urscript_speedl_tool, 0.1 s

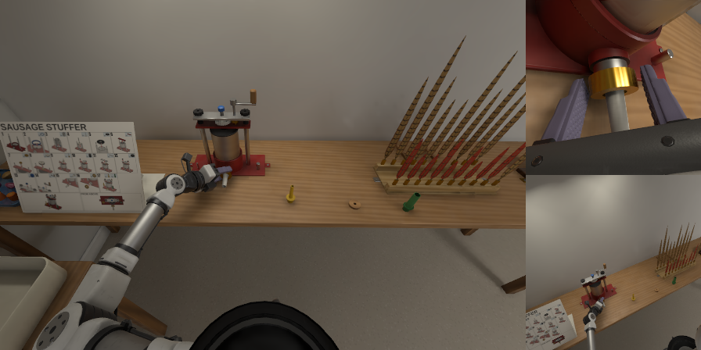R -148 570 580, 55 45 70, 64 -77 -1, 52. Base. Camera 609, 0 70 71, 100 0 0

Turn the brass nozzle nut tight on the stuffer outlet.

speedl(in_tool([0.000, 0.000, 0.000, 0.00, 0.00, 0.00]), a=5)
rq_move(228)
set_base([0.000, 0.000, 0.00])
